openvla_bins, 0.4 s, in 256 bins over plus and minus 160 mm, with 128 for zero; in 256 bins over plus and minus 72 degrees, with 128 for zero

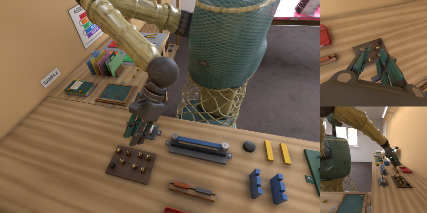R -84 98 535, -40 84 37, -61 -55 58, 28. Camera 612, -8 -67 -74

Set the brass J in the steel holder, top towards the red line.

83 164 151 130 131 128 63
